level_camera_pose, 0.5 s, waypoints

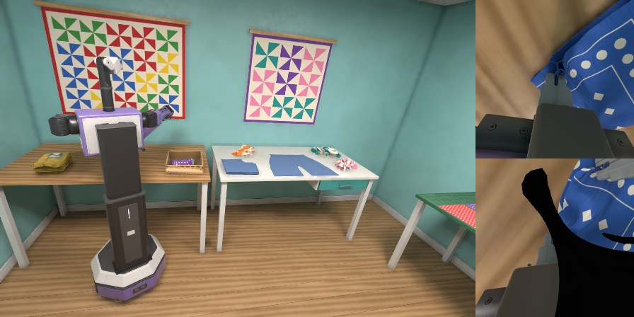R -801 862 1704, -21 97 -14, -87 -12 48, 4. L -913 860 1670, -1 100 -7, 40 7 91, 4. Base. Camera 881, 4 39 92, 100 -9 0
R300715676479597486413488548004 L272715668499600493540507591004 B500500500

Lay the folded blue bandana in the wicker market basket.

R300716676479597486413488548000 L273715668499600493540507591006
